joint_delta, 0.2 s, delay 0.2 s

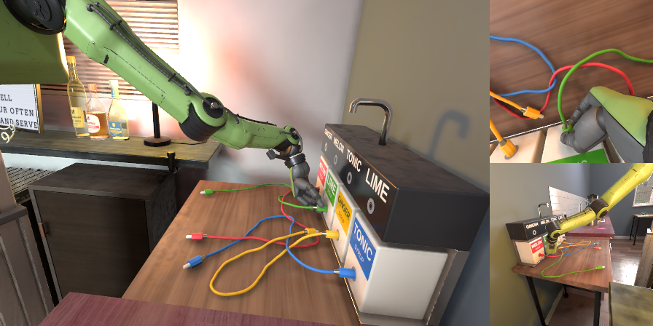R joints 23 41 45 -75 -70, 353 -675 52, -50 -82 -29, 33 13 -94, 3, tips 19 35 124, 17 61 125, 7 45 62, -10 43 56. Torso joints 819. Base. Camera -304 -706 393, 87 35 -34, 39 -92 5

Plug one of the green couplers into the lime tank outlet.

R489503513506506497t500534483i506466482m500500500r500499501 B500500500
